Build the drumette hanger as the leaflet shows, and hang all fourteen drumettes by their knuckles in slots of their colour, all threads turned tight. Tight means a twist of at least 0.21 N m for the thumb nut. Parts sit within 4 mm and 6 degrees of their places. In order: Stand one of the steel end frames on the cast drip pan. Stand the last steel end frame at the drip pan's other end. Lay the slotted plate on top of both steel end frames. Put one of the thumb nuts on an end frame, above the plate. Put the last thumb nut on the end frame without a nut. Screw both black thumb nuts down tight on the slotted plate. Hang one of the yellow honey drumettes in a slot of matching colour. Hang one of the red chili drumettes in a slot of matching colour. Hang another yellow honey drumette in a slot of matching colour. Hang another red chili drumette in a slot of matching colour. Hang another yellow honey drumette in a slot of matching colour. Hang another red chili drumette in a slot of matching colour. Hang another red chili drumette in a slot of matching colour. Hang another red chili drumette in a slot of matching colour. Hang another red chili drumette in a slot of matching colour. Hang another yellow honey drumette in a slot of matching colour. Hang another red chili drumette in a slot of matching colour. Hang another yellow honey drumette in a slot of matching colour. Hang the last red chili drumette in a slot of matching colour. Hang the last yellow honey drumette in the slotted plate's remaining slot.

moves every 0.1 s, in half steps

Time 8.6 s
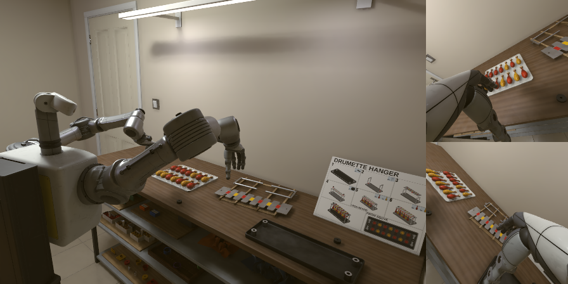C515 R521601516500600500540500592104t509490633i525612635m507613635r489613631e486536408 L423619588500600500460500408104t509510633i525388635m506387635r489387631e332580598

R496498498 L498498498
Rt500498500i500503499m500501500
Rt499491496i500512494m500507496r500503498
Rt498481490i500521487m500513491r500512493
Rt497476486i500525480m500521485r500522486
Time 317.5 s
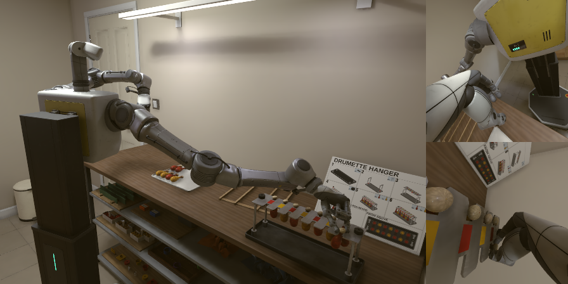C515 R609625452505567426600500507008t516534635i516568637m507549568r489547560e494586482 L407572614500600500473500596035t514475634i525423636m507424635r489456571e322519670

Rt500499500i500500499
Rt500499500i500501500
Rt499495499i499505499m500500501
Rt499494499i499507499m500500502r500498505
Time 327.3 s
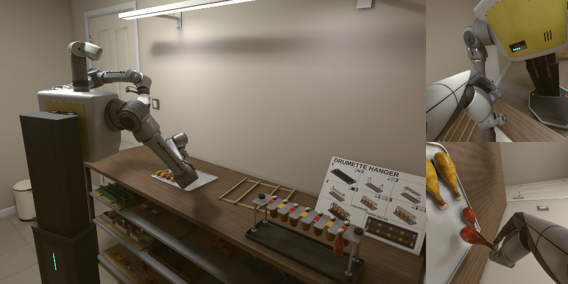C515 R456641684548570554426499567007t516534634i517565635m507548568r489547561e468625558 L407571614500600500473500596035t514475634i525423636m507424635r489456571e322519669

R547474421513520487500e487530423
R557482402515524487500
R561486394515528485500
R562490390514530481500
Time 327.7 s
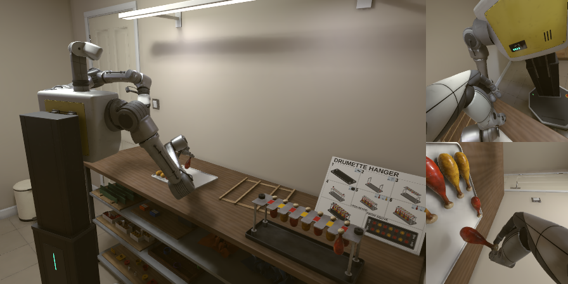C515 R468635664563558551438498578007t516534634i517565635m507548568r489547561e465631539 L407571614500600500473500596035t514475634i525423636m507424635r489456571e322519670

R562492390512532481500
R560494390512532481500
R560494390510532479500
R558494390508534479500
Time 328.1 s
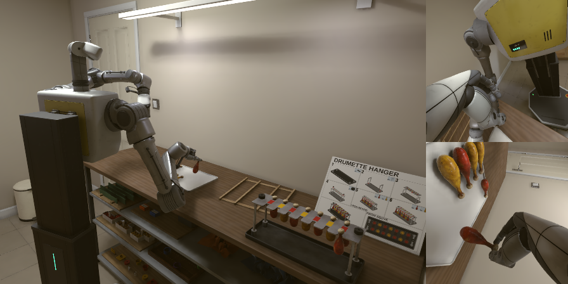C515 R482633641580545541455498589007t516534634i517565635m507548568r489547561e455636518 L407572614500600500473500596035t514475634i525423636m507424635r489456571e322519670

R558494388506536479500
R556496388506536479500e417514431
R554496387504538478500e414510440
R552494387502538478500e417508447
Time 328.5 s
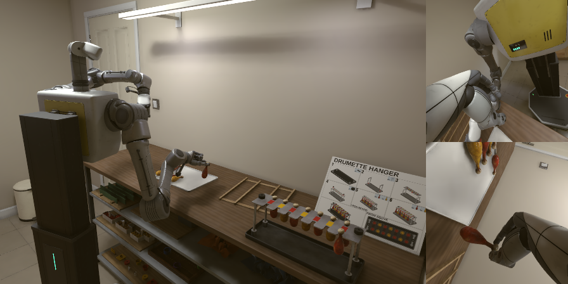C515 R493631620591533524475498597007t516534634i517565635m507548568r489547561e440638502 L407571614500600500473500596035t514475634i525423636m507424635r489456571e322519670

R550494385500540480500e422504457
R548494385498542482500e425502467
R544492384498544482500e429500474
R542490384496546482500e461494471
